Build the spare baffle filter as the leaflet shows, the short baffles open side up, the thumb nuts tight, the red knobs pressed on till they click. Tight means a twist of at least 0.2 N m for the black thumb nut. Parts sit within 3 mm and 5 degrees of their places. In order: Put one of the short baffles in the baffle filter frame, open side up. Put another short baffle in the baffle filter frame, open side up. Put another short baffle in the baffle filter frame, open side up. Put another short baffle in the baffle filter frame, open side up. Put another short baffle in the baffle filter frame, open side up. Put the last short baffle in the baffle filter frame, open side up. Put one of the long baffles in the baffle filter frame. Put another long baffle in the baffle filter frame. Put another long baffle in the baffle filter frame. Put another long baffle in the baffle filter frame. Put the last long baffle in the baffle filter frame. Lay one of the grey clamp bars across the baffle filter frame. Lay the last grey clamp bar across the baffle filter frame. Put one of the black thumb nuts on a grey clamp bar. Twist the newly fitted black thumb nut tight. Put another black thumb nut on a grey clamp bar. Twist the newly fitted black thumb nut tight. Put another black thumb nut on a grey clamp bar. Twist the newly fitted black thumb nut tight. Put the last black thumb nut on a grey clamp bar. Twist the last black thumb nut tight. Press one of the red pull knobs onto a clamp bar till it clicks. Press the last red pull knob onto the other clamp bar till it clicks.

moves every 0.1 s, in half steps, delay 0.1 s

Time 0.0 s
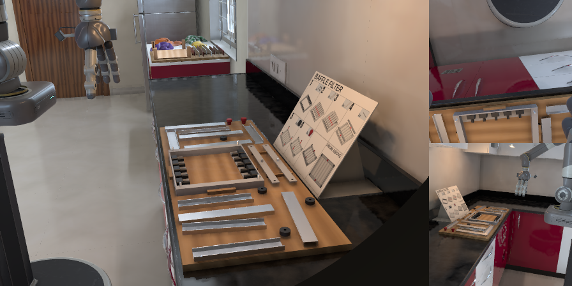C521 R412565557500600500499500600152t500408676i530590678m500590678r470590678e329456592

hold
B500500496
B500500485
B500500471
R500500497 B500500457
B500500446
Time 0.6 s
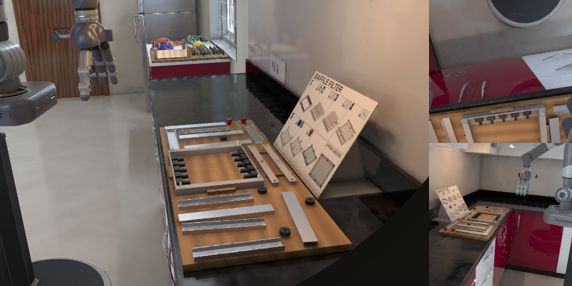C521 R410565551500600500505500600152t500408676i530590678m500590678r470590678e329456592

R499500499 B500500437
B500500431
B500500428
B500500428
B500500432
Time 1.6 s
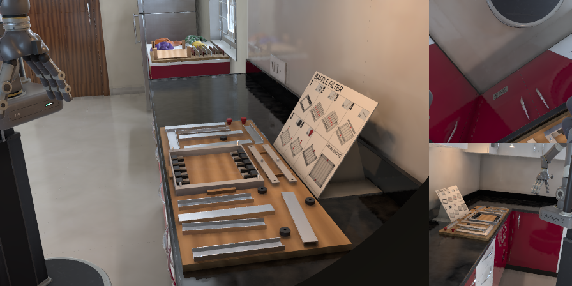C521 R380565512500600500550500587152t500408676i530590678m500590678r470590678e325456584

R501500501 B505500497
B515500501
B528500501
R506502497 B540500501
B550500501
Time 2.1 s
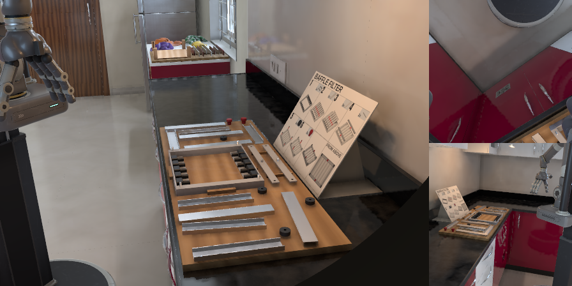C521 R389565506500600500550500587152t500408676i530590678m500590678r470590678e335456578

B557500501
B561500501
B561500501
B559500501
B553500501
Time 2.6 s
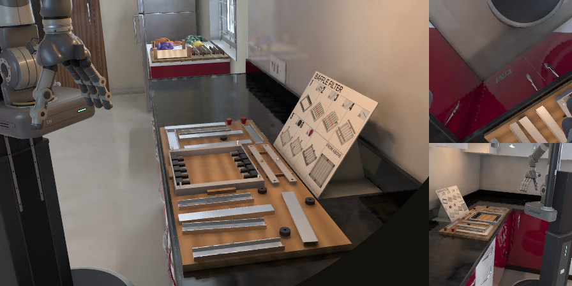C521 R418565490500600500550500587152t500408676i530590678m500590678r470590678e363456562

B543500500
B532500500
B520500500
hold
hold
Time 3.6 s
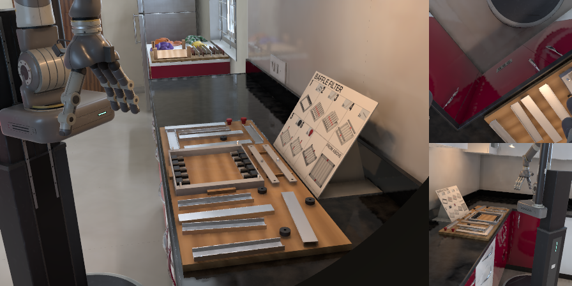C521 R430565482500600500550500587152t500408676i530590678m500590678r470590678e376456554

R517508517500526500500t500510500i500490500m500490500r500490500
R527512526500538500500t500512500i500488500m500488500r500488500
R534514533500550500500t500511499i500489499m500489499r500489499
R542516540500562500500t500508499i500490499m500490499r500490499
R546520547500570500500t500507500i500489500m500489500r500489500
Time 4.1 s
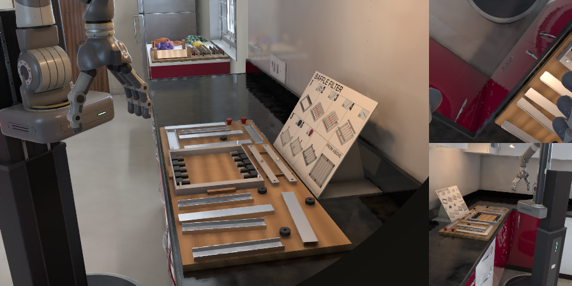C521 R438568490499600500581500559131t500421676i530575678m500575678r470575678e377456555

R549522550500574500500t500506500i500488500m500488500r500488500
R549520550501574499500t500507500i500488500m500488500r500488500
R550520549500574497500t500507500i500488500m500488500r500488500
R550520549499574499500t500508499i500488500m500488500r500488500
R549520550501574499500t500509499i500488500m500488500r500488500
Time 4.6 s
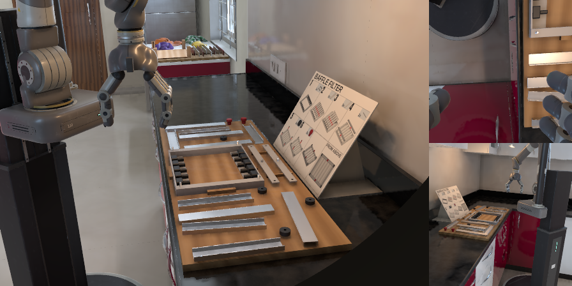C521 R451574502499600500600501499106t500429676i530559678m500559678r470559678e381457554

R549520550501574499500t500510499i500488500m500488500r500488500
R549520547500574497500t500510500i500488500m500488500r500488500
R549520547499574499500t500511500i500488500m500488500r500488500
R549520550501574499500t500511500i500488500m500488500r500488500
R550522549501574499500t500511500i500488500m500488500r500488500
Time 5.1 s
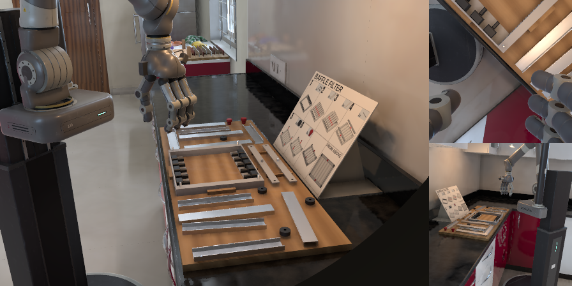C521 R466580517499600500570500429072t500445676i530540678m500540678r470540678e390458551

R546520547501570499500t500512500i500488500m500488500r500488500
R540516542499562499500t500512500i500488500m500488500r500488500
R532514533499550499500t500512500i500488500m500488500r500488500
R524510524501538499500t500512500i500495500m500495500r500495500
R516506515501526499500t500512500i500495500m500495500r500495500
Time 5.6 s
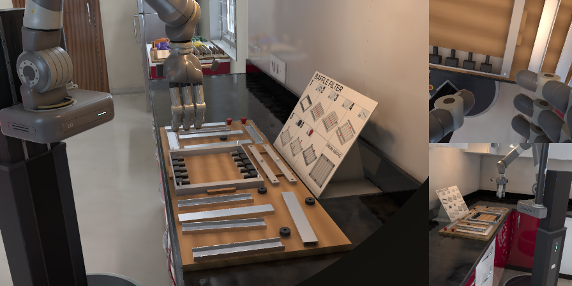C521 R476584528499600500524500403039t500461676i530523678m500523678r470523678e398459550

R507502507t500512500
Rt500512500m500498500r500498500
R500500500t500502500i500498500m500498500r500498500
Rt500507498i500495499m500495499r500495499
R501502496t500502500i500500499m500499500r500499500
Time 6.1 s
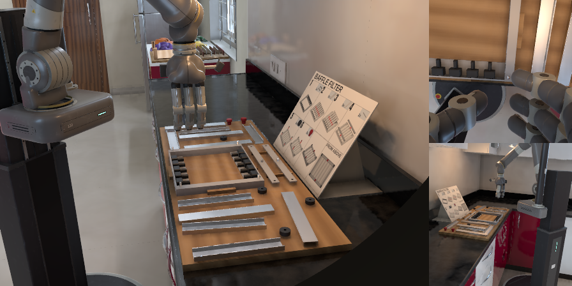C521 R477585529500600500519500402024t500473676i530520678m500520678r470520678e399460551

R505504486t500507498i500498499m500498499r500498499
R511508469t500500501i500503500m500503500r500503500
R518514453t500501500i500501500m500501500r500501500
R524518437t500504499i500498500m500499500r500499500
R530522420t500507497i500496499m500496499r500496499
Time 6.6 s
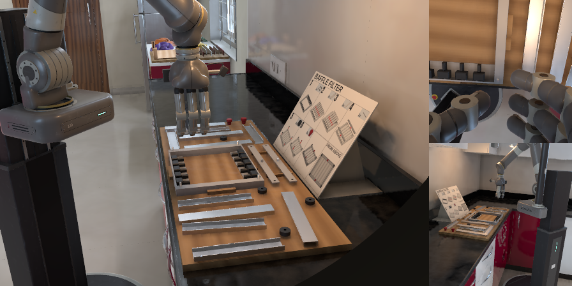C521 R481588519499600500519500402020t500476675i530519677m500519678r470519678e405462546

R535526406t500506498
R539528399t500498502i500503501m500503501r500503501
R541530397499502499500m500504501r500504501
R539530396t500496502
R539530396
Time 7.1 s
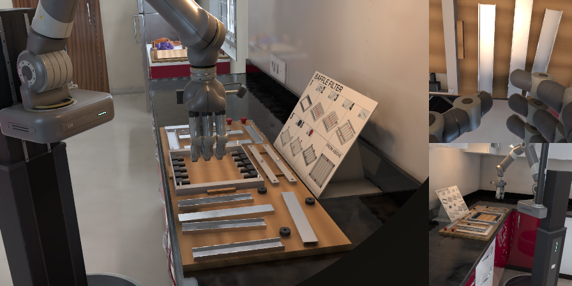C521 R492596492499600501518501402019t500478676i530520678m500520678r470520678e421472532

R539530396
R538530398
R539534399
R538540403
R535546415
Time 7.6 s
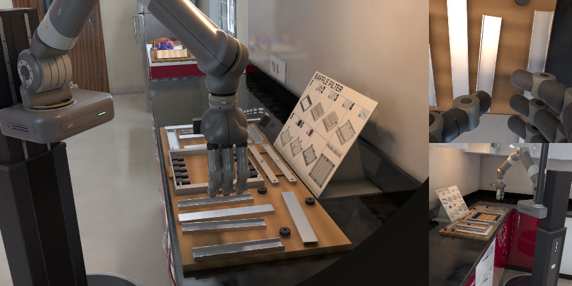C521 R501604466499600501518501402020t500477676i530520678m500521678r470521678e431485519

R527548432
R518548453
R511540472
R505528489
R503516497
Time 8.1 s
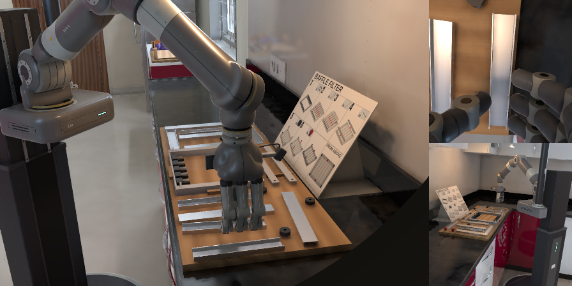C521 R507616452499600501518501402020t500477676i530520678m500521678r470521678e439501508

R500506500
hold
hold
R501518501
R504536501
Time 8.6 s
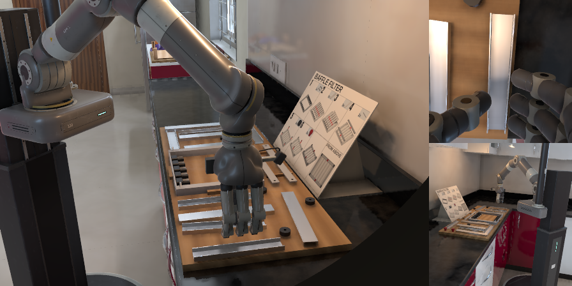C521 R507618452500600500518500402020t500477676i530520678m500521678r470521678e440502508

R503544500
R501538499
R500526500
R500516500
R500508500
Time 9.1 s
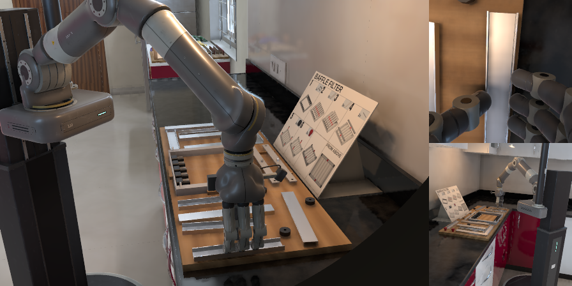C521 R508628452500600500518500402020t500477676i530520678m500521678r470521678e442508506

hold
hold
Rt500504500i500496500m500496500r500496500
Rt500505500i500495500m500495500r500495500
Ri500495500
Rt500505500i500495500m500495500r500495500
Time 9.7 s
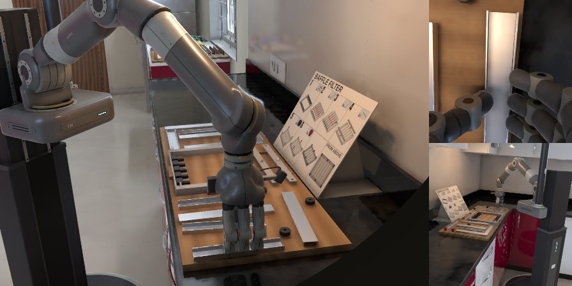C521 R508628452500600500518500402012t500481676i530516678m500517678r470517678e442508506

Rt500505500i500495500m500495500r500495500
Rt500500501i500499500m500499500r500499500
Rt500503498i500498499m500499499r500499499
Rt500507497i500497498m500497498r500497498
Rt500510496i500495498m500496498r500496498
Rt500510496
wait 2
R500490500
R499478501
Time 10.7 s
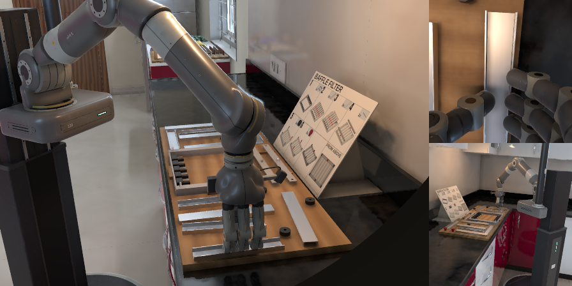C521 R507628452500600500518500402008t500483676i530515678m500514677r470514677e442508506

R500460506t500507497i500496498m500497499r500497499
R499446516t500503499i500498499
R495444543497500500500t500498503i500498501m500498501r500499501
R488450572496502499500i500499502r500499502
R487464594494500497500t500499503i500499502r500499502
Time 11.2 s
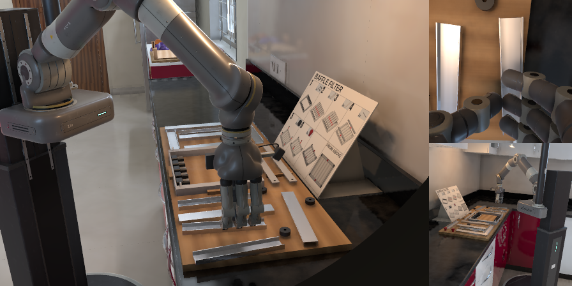C521 R506615461501600498517498402000t500489675i530509677m500511678r470510677e438495514

R486480601493500499500t500502501i500497500m500496500r500497500
R487494594493500499500t500501500i500499500m500499500r500499500
R492500554t500505498i500497499m500497499r500497499
R497500514t500506498i500497499m500496499r500497499
Rt500505498m500497499r500498499
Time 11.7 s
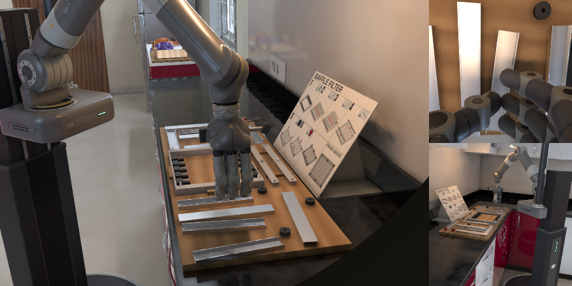C521 R504612479503600493518492402000t500490675i530506678m500510678r470507677e435484526

R500500497500500500500t500502499i500499500m500498499r500501500
R501500493t500498500i500504501m500500499r500504501
R503500480501498501500t500492501i500510501m500505500r500509501
R505502455504496501500t500488501i500514501m500509500r500512501
R507504438504494501500t500488500i500512500m500509500r500511500
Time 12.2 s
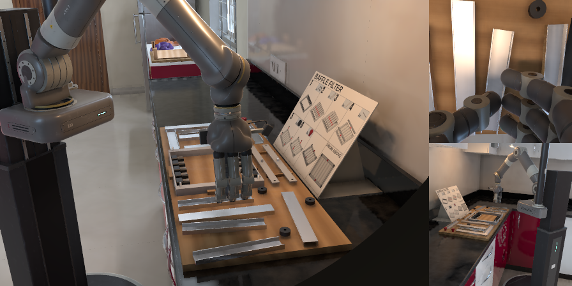C521 R504612475502600494519493402002t500487676i530511678m500513678r470512678e435485525

R511506422506492503500t500492500r500507500
R513510412506492503500
R511516419506492503500
R507520438504494501500
R505518463
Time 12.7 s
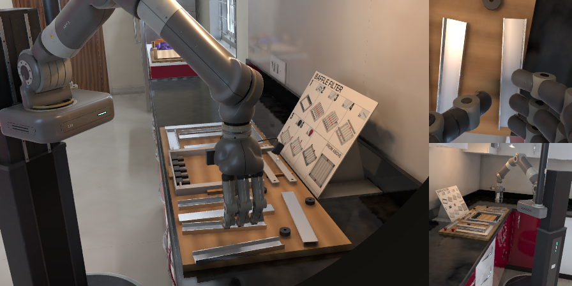C521 R507616453500600500526500403020t500477676i530521678m500520678r470521678e439501509

R503516483
R501508496500500500500
hold
hold
R500518497
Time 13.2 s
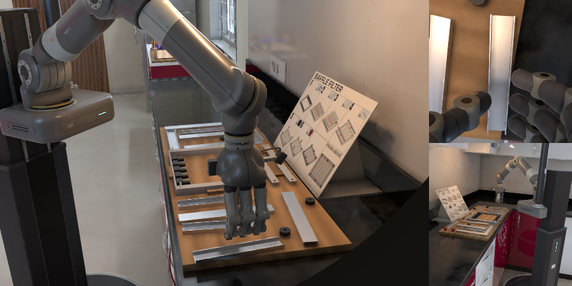C521 R508618451499600500526500403020t500477676i530521678m500520678r470521678e440503507

R501538499
R501544499
R501536499
R500526500
R500516500
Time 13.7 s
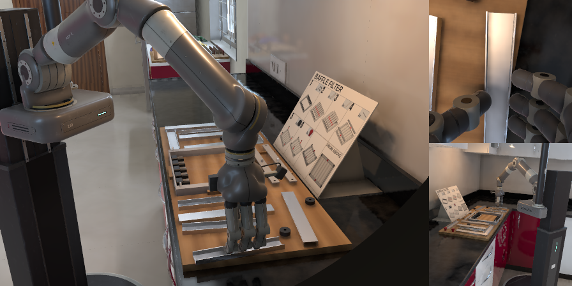C521 R508627450499600500526500403020t500477676i530521678m500520678r470521678e442508505

hold
R499502501
hold
R500500500
hold
Rt500506500i500495500m500495500r500495500
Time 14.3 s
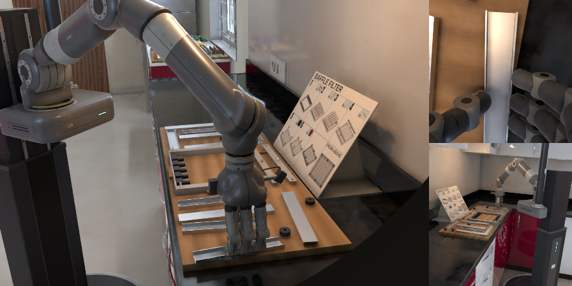C521 R508628451500600500526500403020t500477676i530521678m500520678r470521678e443509505

hold
Ri500495500m500495500r500495500
Rt500506500i500495500m500495500r500495500
Rt500501500i500495500m500495500r500495500
Rt500502500i500499500m500499500r500499500
Rt500506498i500498499m500498499r500498499
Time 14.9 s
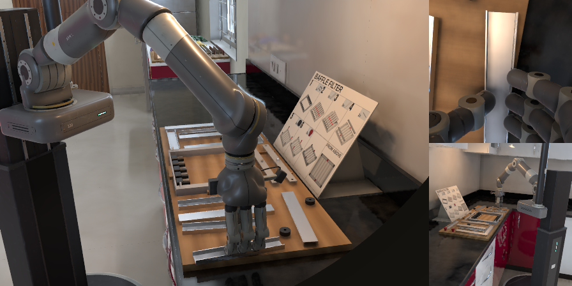C521 R508628451500600500526500403010t500482677i530515679m500515679r470515679e443509505

Rt500510496i500497498m500497498r500497498
Rt500511495i500495498m500495498r500495498
Rt500511495i500495498
Rr500495498
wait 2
R500490500
R500478500
R500460506499500499500
R499446516
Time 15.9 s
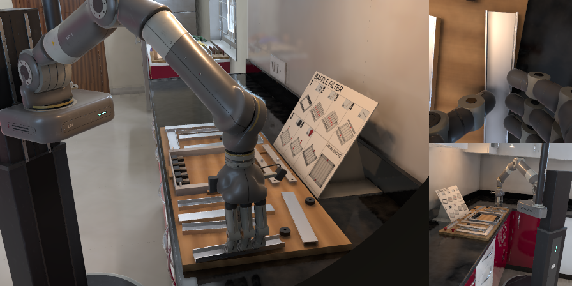C521 R508626451500600500526500403010t500482676i530516678m500516679r470516678e442508505

R494440544499502499500
R490448574496502499500
R487466594494502497500
R485482602494504497500
R485492605493504499500
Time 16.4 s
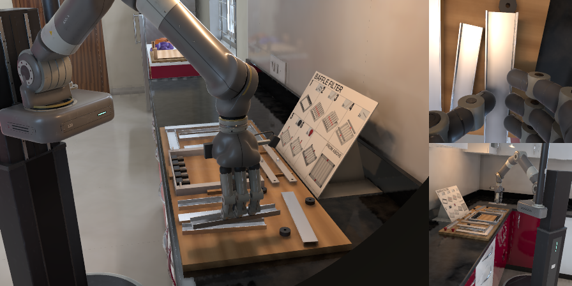C521 R506613465502600496525496403010t500482676i530516678m500516679r470516678e437491517

R488498605493502499500
R486500606494502497500
R485500605496504499500
R486498603494504500500
R486500603493502499500
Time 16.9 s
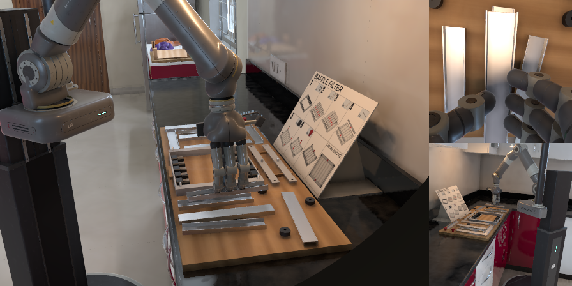C521 R501612497505599489521489403010t500482676i530516678m500516679r470516678e432477539

R485502605493502499500
R485502605494502497500
R486506601494502497500
R489512595494504500500
R490520577494502500500
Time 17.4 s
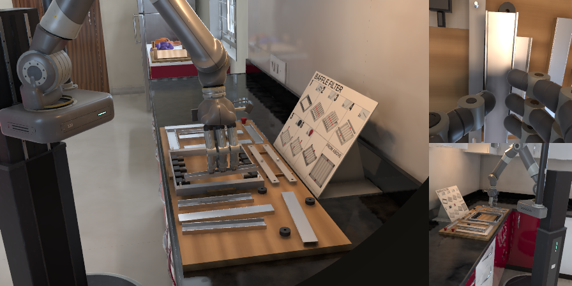C521 R497613525507598483518482403010t500482676i530516678m500516679r470516678e428472557

R492528554
R495526528
R499520507500500500500
R500510500
hold
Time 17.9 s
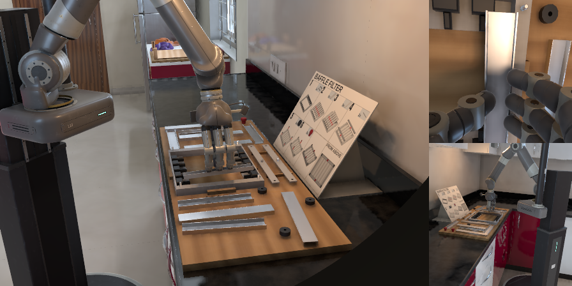C521 R496620535507598480517479404010t500482676i530516678m500516679r470516678e431474562

hold
hold
R503506500e504502493
R503510500
R500512500
